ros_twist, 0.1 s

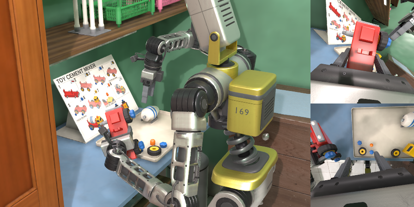R 376 -74 243, 16 5 -99, 22 -98 -1, 69. L 402 87 149, 50 -87 0, -82 -47 32, 70. Base. Camera -505 1361 913, 47 -79 -38, -86 -50 -1

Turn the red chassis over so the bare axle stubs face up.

right_twist: {linear: {x: 0.025, y: -0.101, z: -0.123}, angular: {x: 0.07, y: -0.30, z: 0.68}}
right_gripper: {position: 0.069}
left_twist: {linear: {x: -0.004, y: -0.004, z: 0.006}, angular: {x: 0.97, y: -1.59, z: -0.02}}
left_gripper: {position: 0.060}
cmd_vel: {linear: {x: 0.000, y: 0.000}, angular: {z: 0.00}}
